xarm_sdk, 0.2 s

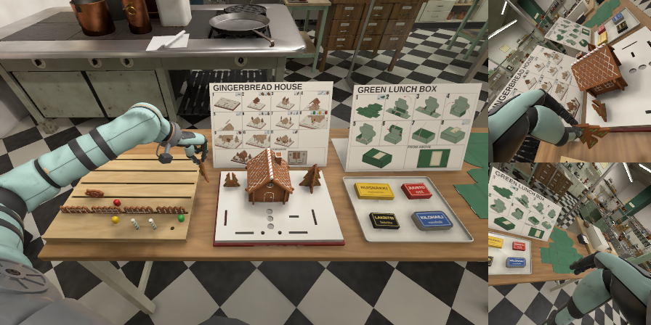R 395 -384 1277, -1 0 -100, 91 -42 -1, 81, tips 13 -10 103, 18 89 104, 3 90 105. L 477 329 1019, 6 -3 -100, -86 51 -7, 0, tips 13 -31 104, 14 -45 105, 5 -37 55. Base. Camera 85 31 1487, 65 27 -71, 37 -93 -1
right.set_servo_cartesian([395.4, -384.1, 1276.9, -179.6, 0.1, 64.9])
right.set_gripper_position(850)
right.move_thumb(12.7, -10.4, 103.3)
right.move_index(17.8, 89.0, 104.3)
right.move_middle(3.4, 89.6, 105.3)
left.set_servo_cartesian([476.7, 328.6, 1019.0, -176.2, 0.2, -120.5])
left.set_gripper_position(0)
left.move_thumb(12.8, -31.3, 104.5)
left.move_index(13.7, -45.4, 105.3)
left.move_middle(5.4, -37.1, 55.2)
base.move(0.0, 0.0, 0.0)

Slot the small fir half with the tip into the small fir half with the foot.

right.set_servo_cartesian([395.5, -384.2, 1276.7, -179.6, 0.1, 64.9])
right.move_thumb(12.6, -10.3, 103.3)
left.set_servo_cartesian([487.2, 312.8, 1027.4, -175.8, -0.1, -129.0])
left.set_gripper_position(5)
left.move_thumb(13.6, -37.9, 102.1)
left.move_index(14.7, -39.8, 103.2)
left.move_middle(5.4, -37.1, 55.0)
base.move(-0.1, 0.1, 0.0)
